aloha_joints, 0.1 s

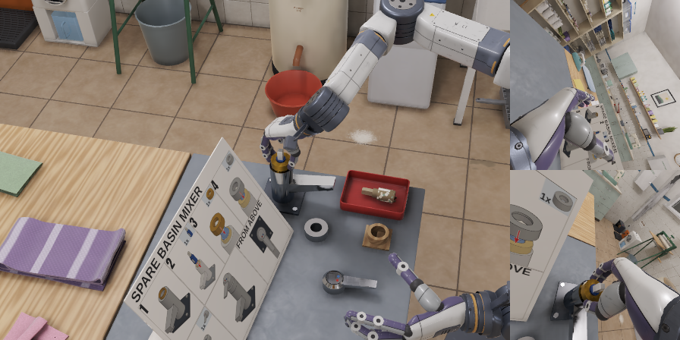R joints 97 44 -100 99 56 -88 99, 624 -258 133, 3 1 -100, 75 -66 2, 39, tips 16 20 124, 24 74 126, 5 74 125, -10 42 57, -22 42 51. L joints 16 16 9 143 21 -68 109, 520 234 337, 72 -67 15, -69 -70 18, 96, tips 15 12 123, 21 -106 124, 4 -106 125, -13 -107 122, -28 -104 102. Torso joints 647. Camera 685 781 1218, 0 -68 -73, -99 8 -7
[0.280, 0.285, 0.166, 2.505, 0.374, -1.194, 1.907, 1.00, 0.015, 0.012, 0.123, 0.021, -0.106, 0.124, 0.004, -0.106, 0.125, -0.013, -0.107, 0.122, -0.028, -0.104, 0.102, 1.692, 0.772, -1.742, 1.726, 0.980, -1.530, 1.722, 0.40, 0.016, 0.020, 0.124, 0.024, 0.074, 0.126, 0.005, 0.074, 0.125, -0.010, 0.042, 0.057, -0.022, 0.042, 0.051, 0.647]

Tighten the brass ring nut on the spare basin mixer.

[0.283, 0.285, 0.164, 2.505, 0.374, -1.197, 1.908, 1.00, 0.015, 0.012, 0.123, 0.021, -0.106, 0.124, 0.004, -0.106, 0.125, -0.013, -0.107, 0.122, -0.028, -0.104, 0.102, 1.673, 0.620, -1.725, 1.544, 1.083, -1.808, 2.109, 0.25, 0.018, 0.055, 0.113, 0.021, 0.056, 0.121, 0.005, 0.057, 0.119, -0.011, 0.042, 0.057, -0.021, 0.042, 0.050, 0.646]
